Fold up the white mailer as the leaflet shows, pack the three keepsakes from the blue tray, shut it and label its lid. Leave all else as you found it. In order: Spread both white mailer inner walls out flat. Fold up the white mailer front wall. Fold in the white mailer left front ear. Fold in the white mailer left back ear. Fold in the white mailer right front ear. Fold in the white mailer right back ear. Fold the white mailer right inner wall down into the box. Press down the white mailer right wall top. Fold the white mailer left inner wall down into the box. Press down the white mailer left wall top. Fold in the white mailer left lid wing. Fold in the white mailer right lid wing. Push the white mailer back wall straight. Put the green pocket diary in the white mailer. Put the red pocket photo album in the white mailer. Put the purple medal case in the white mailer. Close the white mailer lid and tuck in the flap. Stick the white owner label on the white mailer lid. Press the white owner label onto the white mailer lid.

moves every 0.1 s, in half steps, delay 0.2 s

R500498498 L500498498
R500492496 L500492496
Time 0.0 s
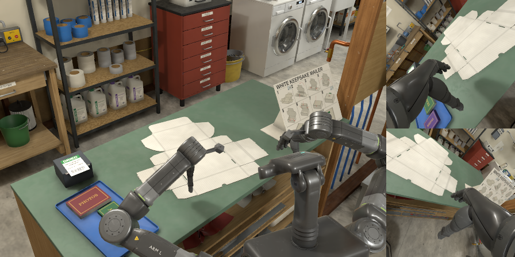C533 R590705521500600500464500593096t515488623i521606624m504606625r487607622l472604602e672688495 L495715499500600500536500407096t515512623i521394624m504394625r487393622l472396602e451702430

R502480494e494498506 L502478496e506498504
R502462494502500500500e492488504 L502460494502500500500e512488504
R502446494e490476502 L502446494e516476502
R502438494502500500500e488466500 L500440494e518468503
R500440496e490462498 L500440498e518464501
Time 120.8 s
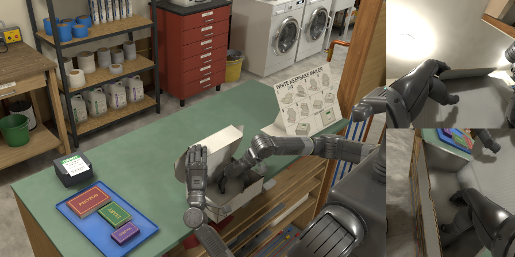C533 R543746520506600504400507496069t515506624i520591626m503588626r487589622l472590609e637710543 L512701512509501600511599498062t513491625i522417626m504412626r487409621l472415609e549750406

Ri502503500 L497532524i499498500m500509499r501516500l501501501
L497528520492502492500i499497500m500509499r501518500
Ri502502500m500502500 L502518512m500508499r500519500l504503501
L506506504496502498500r499519499l506504501
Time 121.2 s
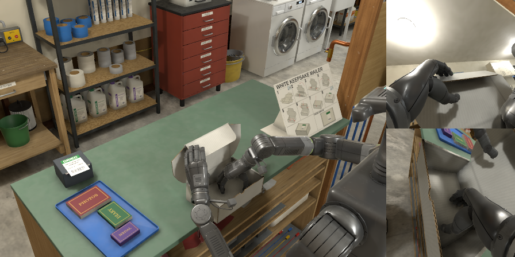C533 R543746520506600504400507496069t515506624i521591625m504588625r487589622l472590609e637710543 L511704515505512599521597487057t514490625i522420625m504415625r488406621l469412609e546749402

Ri502501500 L508496494508506508500r499520499
L506486486523512523500m499497501r499519498l507503500
Ri501501501 L498486486543516539500m499495501l507501500e528504573
Ri501500501m500502501 L486486490554518554500l501500499e495482594
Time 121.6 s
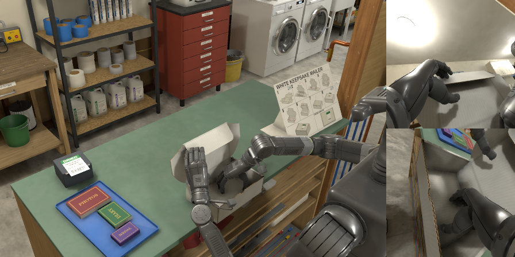C533 R543746520506600504400507496069t515506624i521590625m504588625r487589622l472590609e637710543 L511704515506511599520597488055t514490625i521418626m505422625r488416622l469414610e547749402

Ri501499501 L472478489544516565500r500503500l499499499e446460578
Ri501498501 L460458489516510578500r500501500e397438533
Ri501498501 L454448483486506566500r500499500l499499500
Ri500498500 L455450477467510523500r499494501
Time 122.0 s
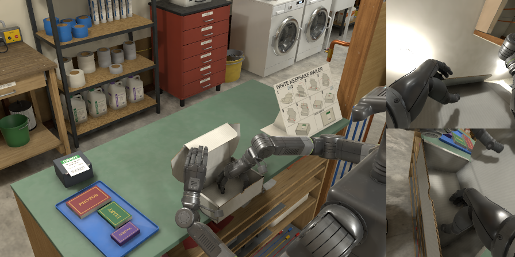C533 R543746520506600504400506496069t515506624i521591625m504588625r487589622l472590609e637710543 L511700512517485597488598517057t515489625i521418626m504418625r488427620l474416609e547747417

Ri500498500 L449462466458516485500r500491501
L435470454459520467500r500491501
L435482452461514465500t500506500i500494500m500494500r500489500l500497500
Ri500498501 L459498465463500467500t500511500i500488500m500488500r500486500l500493499e468478433
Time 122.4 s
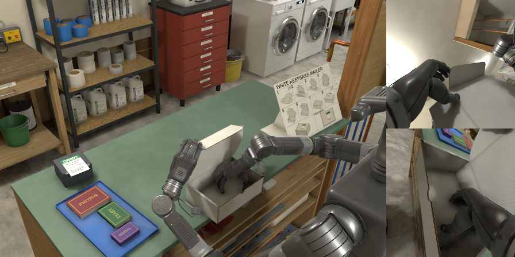C533 R542746520506600504400506496068t515506624i521589625m504588625r487589622l472590609e637710543 L503693509524501597464593508057t515489625i521417626m504418625r487424621l473415609e529737412

Ri500498501 L485514480457488465500t500516500i500485500m500484500r500485500l500489497e483488411
L495526482445478458500t501517499i500484499m500483500r500486500l500488495e479476385
Rm501502500 L493532480435474450500t501512498i500488499m501488500r500487500l500489495e464442367
Ri500498500 L493532480432472446500r500493500l499492496
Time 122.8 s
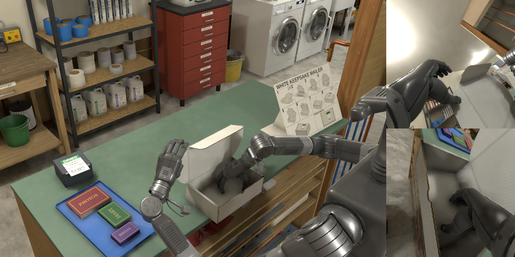C533 R542746520506600504400506496068t515506624i521588625m504588625r487589622l472590609e637710543 L494691501532520593485598484074t514497625i521408626m504409626r487408622l472409608e521731400

L491530482433474448500r500496500
L491528482437476452500
Rm500501500 L488528484441476454500
Ri501497501 L488528484443476454500
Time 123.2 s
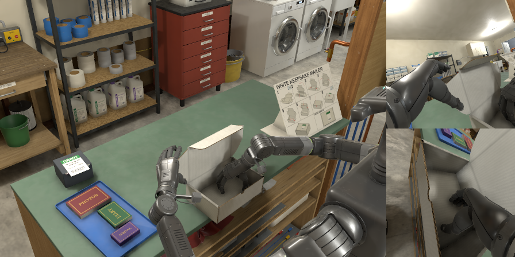C533 R542746520506600504400506496068t515506624i521589625m504589625r487589622l472590609e637710543 L492699496529551581525578442096t515512623i521395624m504394626r487394622l472396602e512714376

L488530484445476454500
L488536486443476450500
Rm500499500 L488544488446478444500
L494548496464482443500
